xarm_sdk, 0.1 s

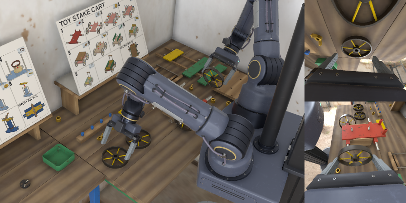R 286 -344 925, 19 69 -69, 98 -22 5, 103. L 472 189 849, 11 53 -84, -98 21 0, 110. Base. Camera -80 1102 1967, 32 -70 -64, -89 -46 6
right.set_servo_cartesian([286.0, -344.0, 924.7, 176.2, -45.9, 80.2])
right.set_gripper_position(797)
left.set_servo_cartesian([472.2, 188.9, 848.6, -179.9, 33.1, -101.8])
left.set_gripper_position(850)
base.move(0.0, 0.0, 0.0)

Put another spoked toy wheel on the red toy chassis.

right.set_servo_cartesian([271.2, -321.7, 895.6, 179.0, -53.9, 78.6])
right.set_gripper_position(721)
left.set_servo_cartesian([472.2, 189.1, 848.5, -179.9, 33.1, -101.8])
